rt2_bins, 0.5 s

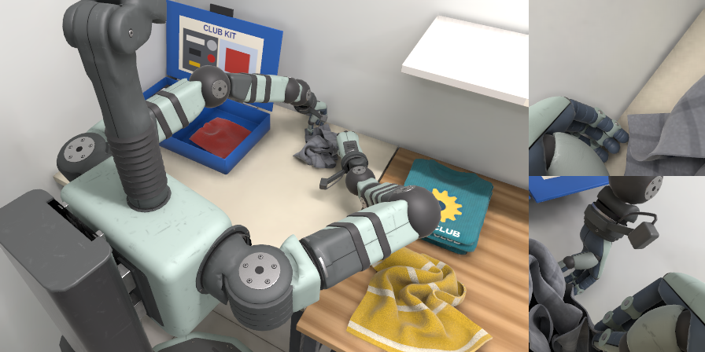R 651 -14 53, 59 41 -70, 46 54 70, 0, tips 13 33 105, 19 41 105, 5 40 106, -10 38 102. L 722 114 13, 2 0 -100, -100 -8 -2, 40, tips 12 -9 104, 18 -62 106, 3 -62 105, -11 -62 102. Base. Camera -192 -446 853, 54 46 -70, 64 -77 -1

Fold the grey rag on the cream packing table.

0 128 128 128 128 128 128 255 128 128 128 128 128 128 128 128 128 128 128 128 127 128 128 128 130 128 168 129 118 127 128 133 127 128 130 128 128 130 128 128 128 128
